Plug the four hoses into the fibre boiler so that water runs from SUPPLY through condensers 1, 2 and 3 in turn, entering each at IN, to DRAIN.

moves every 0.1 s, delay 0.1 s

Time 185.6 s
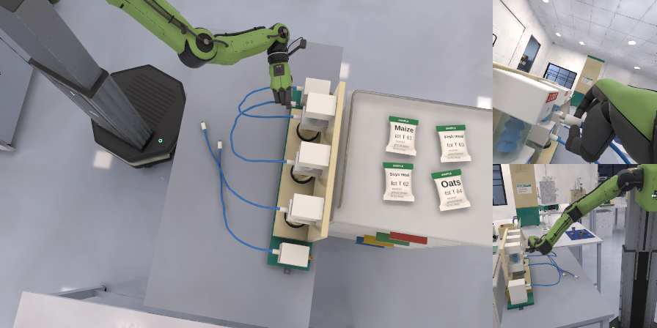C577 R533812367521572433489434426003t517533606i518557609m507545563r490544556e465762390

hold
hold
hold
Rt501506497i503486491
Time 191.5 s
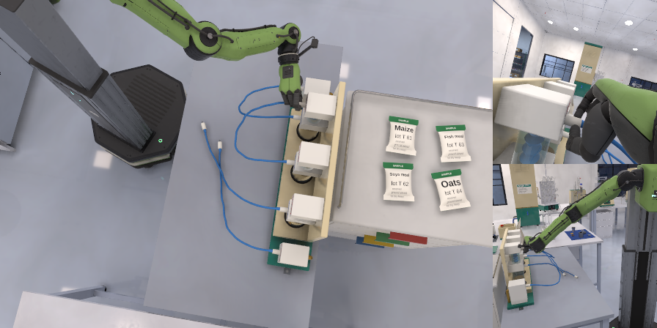C577 R541812366527575439477443421005t517533607i518559609m507545563r490544556e469762396

Rt500496501i500503499
Rt500492499i499509499m500499505r500498504
Rt500493499i499507499m500498507r500499505
R500500502t500498499m500498507r500499505
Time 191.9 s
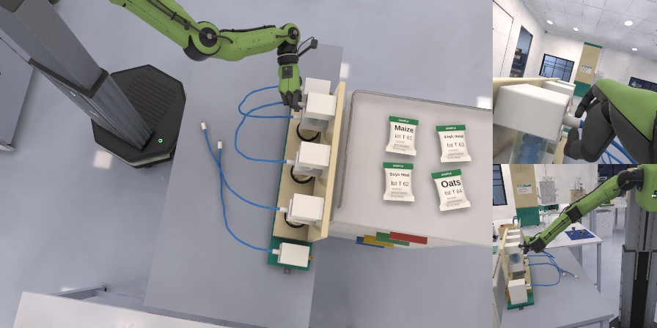C577 R540812366526575439477443421014t517526607i518566608m507544565r490543558e468762395

Rm500500506r500499505
R499498502m500500505r500499504
R497493505498500500500r500498504
R496486510496499500500
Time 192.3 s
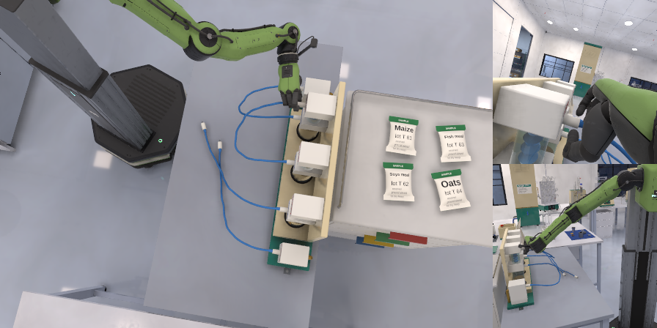C577 R540811366526574439477443421015t517526606i517568607m507543573r490541564e468762395

R496479514494496500500
R497474517493493499500
R500475522494488499500
R503480527496485501500
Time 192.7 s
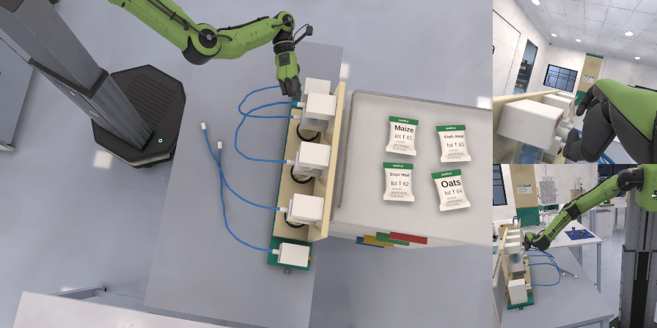C577 R539802373532569435483437425015t517526606i517568607m506543574r490540566e468758391

R506488533500483503500
R507495537503483505500
R506499539504483506500
R505499540504483506500
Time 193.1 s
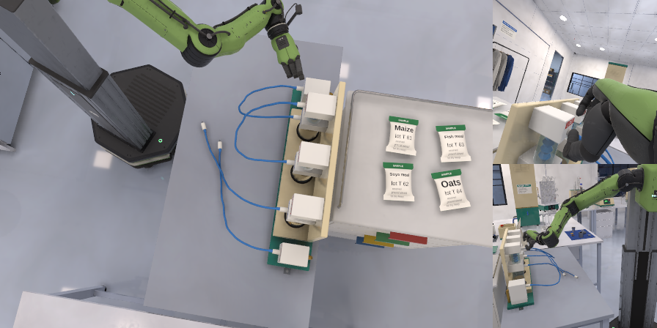C577 R542798388544571445506437423015t517526606i517568607m506543574r490540566e469753388

R503498540504483506500
R501498540503483506500
R498497540503483506500
R497497538502484505500
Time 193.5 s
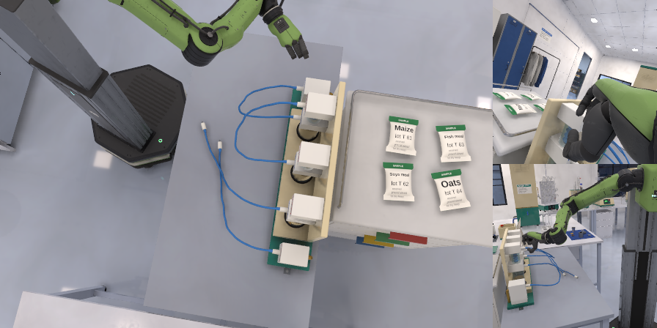C577 R543797406549578461531442424015t517526606i517568607m506543574r490540566e470752387

R498498524502489503500
R499499509
hold
R500500500
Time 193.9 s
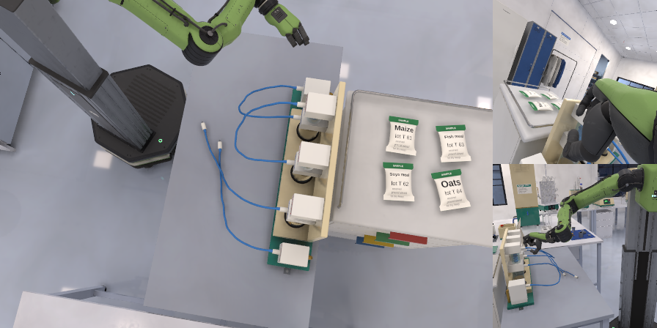C577 R542796414551580468542445428015t517526606i517568607m506543574r490540566e470751387

hold
hold
B496500500
R500500499 B484500498
B468500495
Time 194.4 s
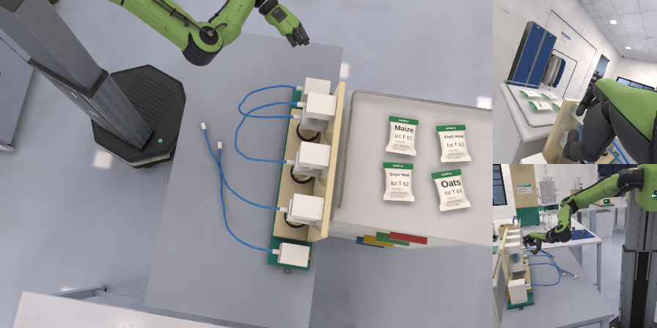C577 R542796414551580468542445428015t517526606i517568607m506543574r490540566e470751387

R497499495500500500500 B455500492
B449501490
B451501490
B460500493
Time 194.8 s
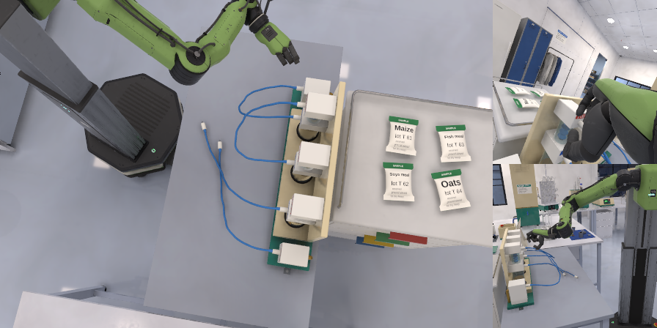C577 R533796395550580467541445427015t517526606i517568607m506543574r490540566e460751370

B474500497
hold
hold
R502500503
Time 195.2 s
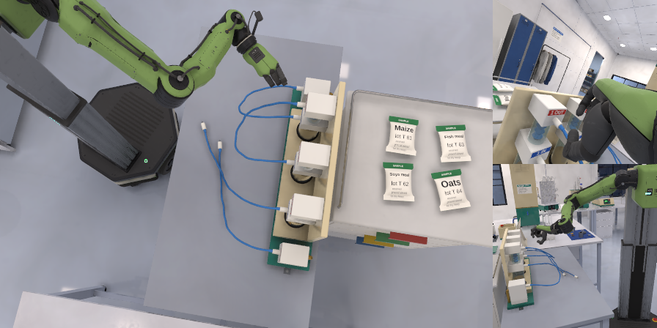C577 R525796382549580467540445426015t517526606i517568607m506543574r490540566e453751358

hold
hold
hold
hold
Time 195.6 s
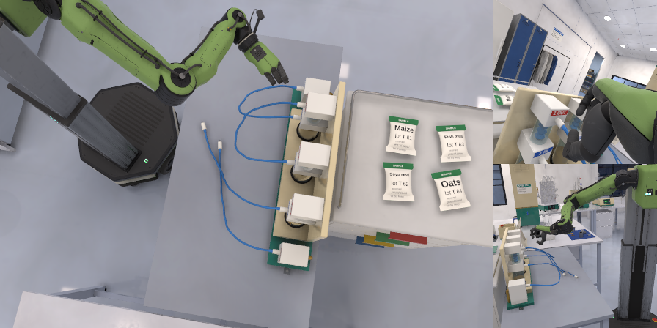C577 R526796383549580466540445427015t517526606i517568607m506543574r490540566e453751358

hold
R492513511503493502500
R483525519506486503500
R477531520507484505500
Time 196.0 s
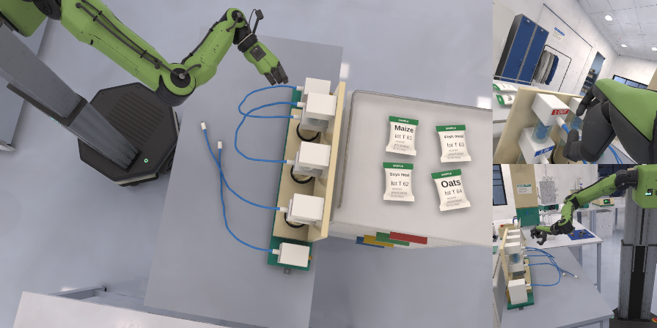C577 R525799385550581469543446427015t517526606i517568607m506543574r490540566e452751358

R476533519508484507500
R475536519508485508500
R473537517509486509500
R471537514509487510500
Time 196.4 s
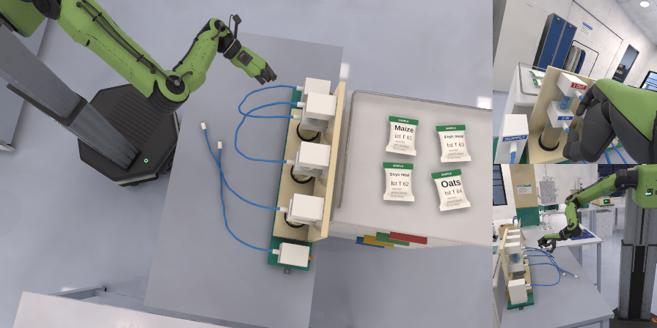C577 R515813393547588491564459435015t517526606i517568607m506543574r490540566e448751353

R470537512509487511500
R469538510509488512500
R469539508509488512500
R469539504510488512500
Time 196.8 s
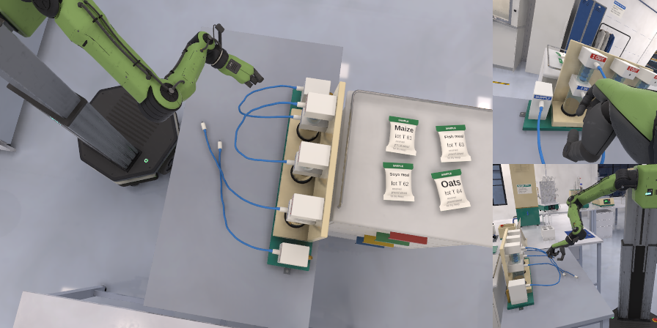C577 R502829399532594510580479444015t517526606i517568607m506543574r490540566e443753348

R469538501510489512500
R469538498510489512500
R469537496510489512500
R468535492510488511500
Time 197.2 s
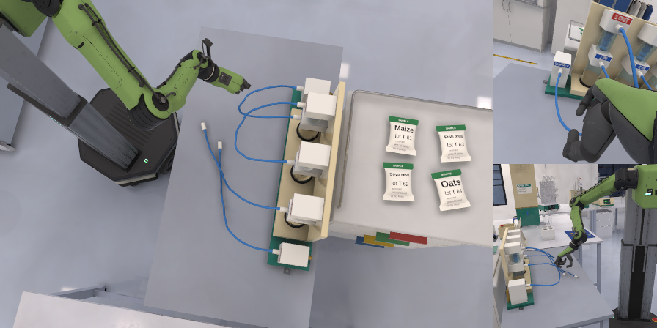C577 R488845401512595528590501457015t517526606i517568607m506543574r490540566e435756343

R469533489511488510500
R471532484511487509500
R474531479511487507500
R477529473511486504500
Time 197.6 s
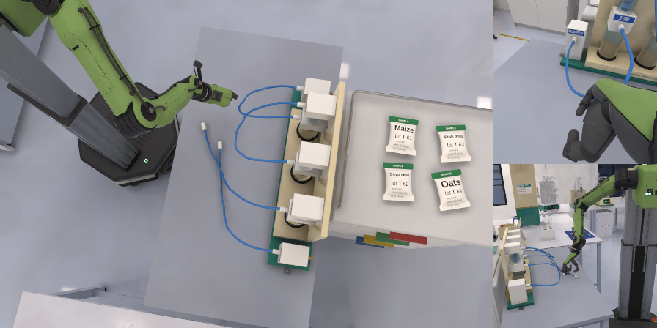C577 R475860397492590543595520476015t517526606i517568607m506543574r490540566e426760339

R481526468511485501500
R486521463510484497500
R489516460509484494500
R491510459507485491500
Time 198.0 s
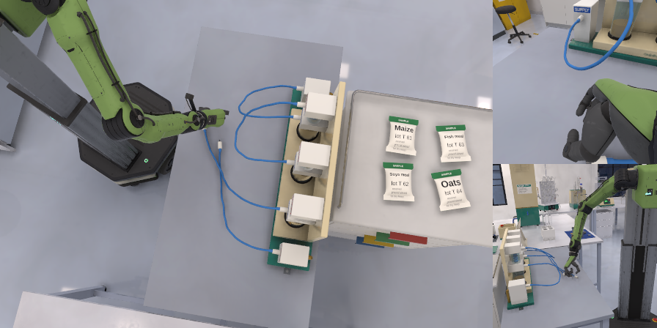C577 R466871384479583553597524501015t517526606i517568607m506543574r490540566e417765339

R493506459505486489500
R495501461503487487500
R495497465502489487500
R497497479501493492500
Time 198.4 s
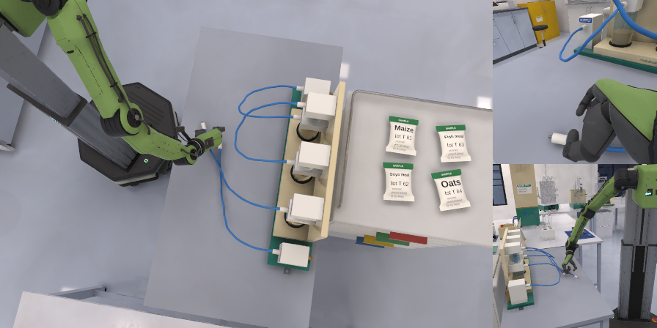C577 R463874366481582555597507523015t517526606i517568607m506543574r490540566e414773343

hold
R500499500
hold
R500501501
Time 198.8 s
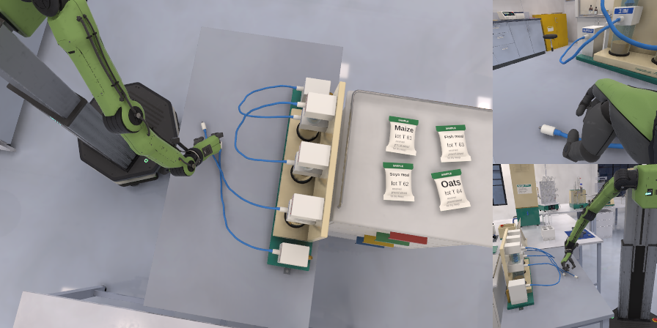C577 R462873361484582554596500529015t517526606i517568607m506543574r490540566e414775345

R497508510499500500500
R493514519497500499500
R492516521497500499500
R493514519497501499500
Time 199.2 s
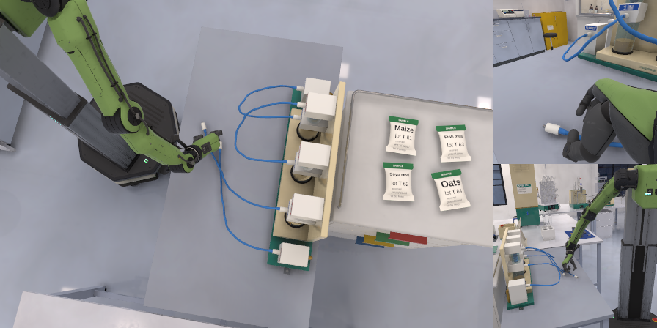C577 R461876365484583553596500529015t517526606i517568607m506543574r490540566e413776346

R495513516496500499500
R496512512495500499500
R497511507495500499500
R499509504496500499500
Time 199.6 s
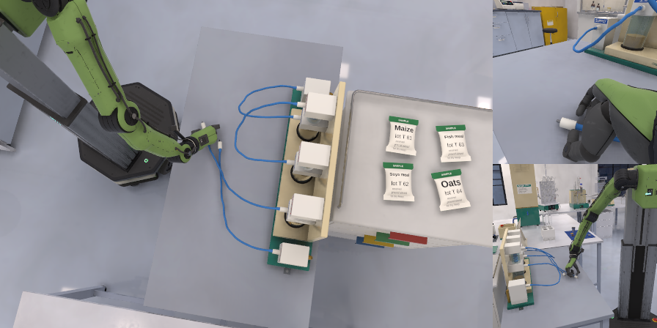C577 R458882371485587548596500529015t517526606i517568607m506543574r490540566e410778347

R499505502497500499500
R499502501
Rt500500501
Rt501504501i501496501
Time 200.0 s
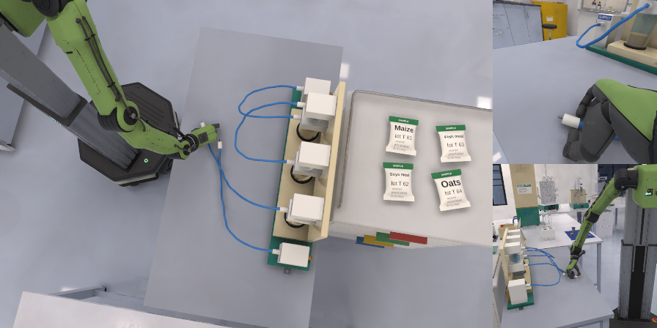C577 R458884372487589544596500529015t517526606i517568607m507543573r490540566e409779348

hold
Rt500504500i500495500
Rt500503500i500495500
Ri500495500
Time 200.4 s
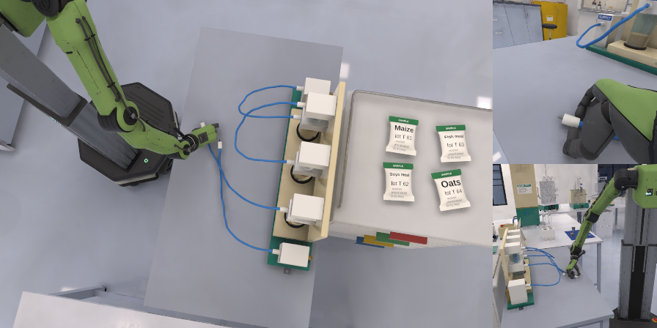C577 R458884372487589544596500529010t518529606i518564608m507543573r490540566e409779348

Rt500502500i501495500
R499501500t499497500i500495500
Ri500498500
Rt500506497i501495497m500500499r500500499
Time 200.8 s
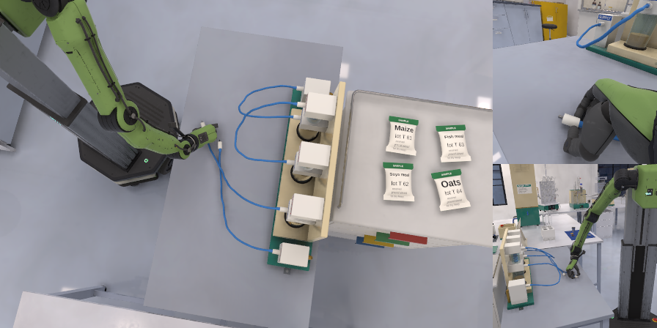C577 R458884372487589544596500529006t518530606i518559608m507543573r490540566e409779348

Rt501514494i502489493m500500497r500500497
Rt502519491i503485490
Rt501517492i503486491m500500497r500500497
Rt501513495i502487494m500500497r500500497
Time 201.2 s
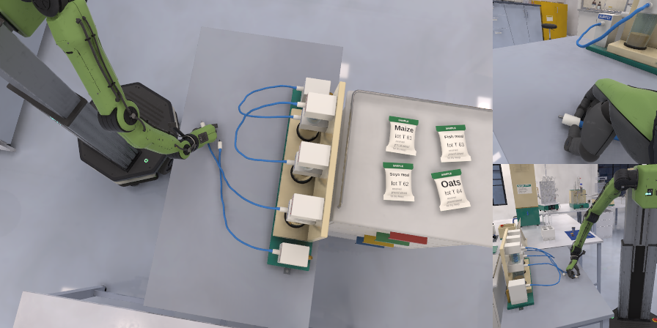C577 R458885372487589544596500529003t518533605i519557606m507543571r490540563e409779348

Rt500509497i501490496m500500497
Rt501510496i500489495m500500497r500500497
Rt502512494i499487492m500500497r500501497
Rt502514493i503485491m500500497
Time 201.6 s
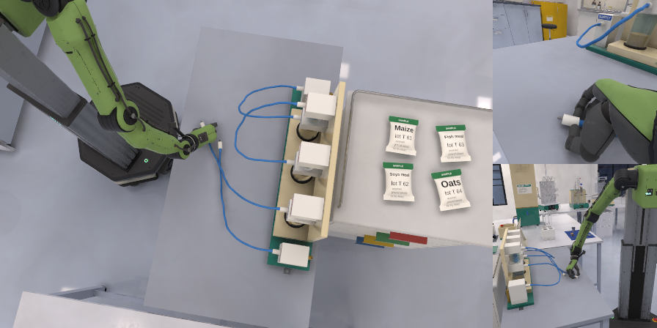C577 R458884372487589544596500529002t517533606i519558608m507543567r490540560e409779348

Rt502515491i504484490m500500497r500501498
R498498499500500501500t502520488i504480487m500501498r500501498
R495490497499499503500t503521487i505480486
R494484494497499506500t502519489i504481488m500501499r500501499
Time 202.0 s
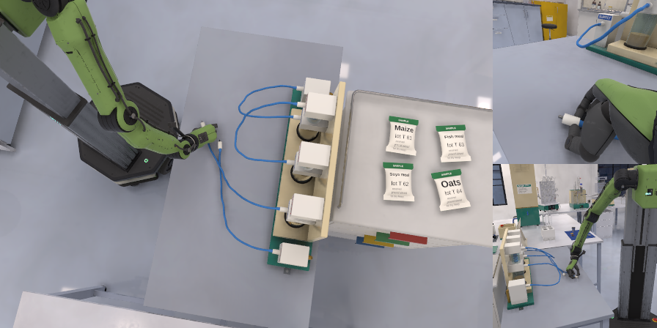C577 R458884372486589544596501529002t518534606i518558607m507544564r490541557e409779347

R494483488494504509500t502514493i503485492m500501498r500501499
R497487483492509510500t502515492i504484491m500501499r500501499
R504493478491512508500t502518490i504482489
R509498476490514506500t503520488i505480487
